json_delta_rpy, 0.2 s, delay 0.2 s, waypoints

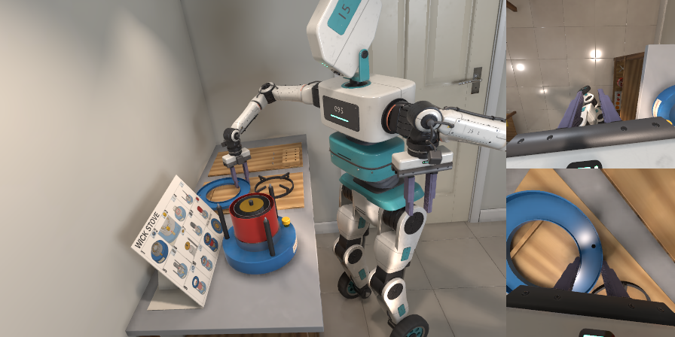R 433 -432 29, 1 0 -100, -99 -12 -1, 51. L 221 420 257, 0 0 -100, 92 -39 0, 37. Base. Camera 836 951 829, -29 -84 -45, -90 40 -18

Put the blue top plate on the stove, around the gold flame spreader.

{"right": {"position": {"x": -4.6, "y": 2.0, "z": 15.0}, "rotation": {"roll": 0.0, "pitch": 0.1, "yaw": 0.1}, "grip": 0.30}, "left": {"position": {"x": -0.2, "y": 0.7, "z": 0.1}, "rotation": {"roll": -0.4, "pitch": 0.4, "yaw": 0.6}}, "base": {"forward": -0.1, "left": 0.0, "turn_left": 0.0}}
